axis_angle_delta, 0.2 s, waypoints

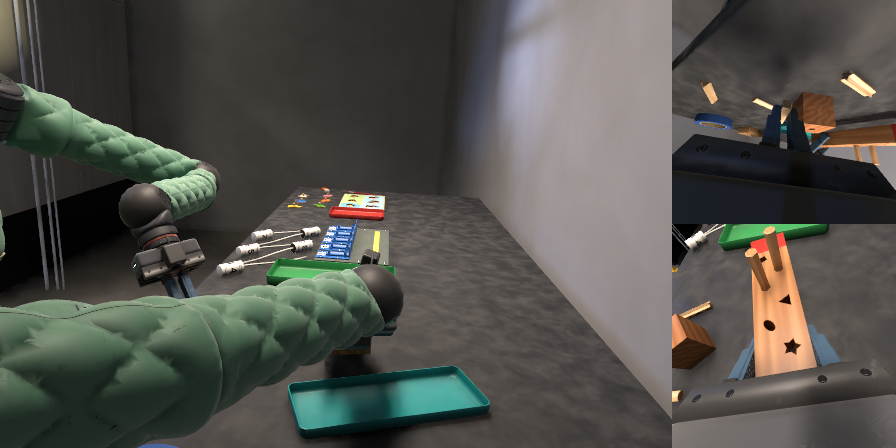R 788 -55 51, -1 78 -62, 100 1 0, 60. L 517 -3 64, 44 -47 -77, 80 60 9, 10. Camera 675 -818 437, 10 96 -25, 99 -10 4

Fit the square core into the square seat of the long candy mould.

right position: 0.4 -0.3 4.2; rotation: 0.07 -0.04 -1.00 7.4; gripper: 5.0
left position: 7.5 0.9 4.7; rotation: 0.50 -0.54 -0.68 31.3; gripper: 0.0
